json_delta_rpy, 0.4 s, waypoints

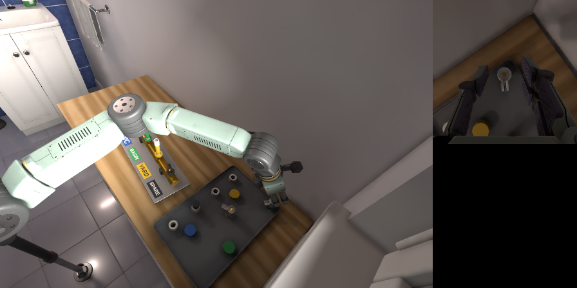R 857 -330 105, 40 -25 -88, -52 -85 0, 48. Base. Camera 460 -422 688, 46 47 -75, 78 -62 10

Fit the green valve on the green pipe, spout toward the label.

{"arm": {"position": {"x": 1.4, "y": -1.1, "z": -57.4}, "rotation": {"roll": -0.1, "pitch": -0.5, "yaw": 3.1}}, "base": {"forward": -0.2, "left": 0.1, "turn_left": 0.0}}
